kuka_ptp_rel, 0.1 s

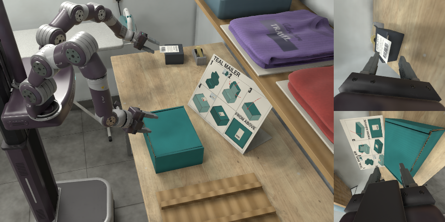R joints 28 31 18 127 -57 -52 89, 472 -241 215, 74 36 -57, -47 -34 -82, 55. L joints 51 68 31 45 -81 -45 133, 563 559 89, 87 -5 -50, -49 3 -87, 55. Torso joints 851. Base. Camera 411 -1274 1186, 9 75 -66, 99 -12 0

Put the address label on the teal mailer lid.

R: PTP_REL {A1 0.06, A2 -0.02, A3 0.01, A4 0.03, A5 -0.04, A6 -0.03, A7 -0.02}
L: PTP_REL {A1 -0.72, A2 1.32, A3 -1.13, A4 -0.92, A5 -0.06, A6 0.55, A7 0.89}
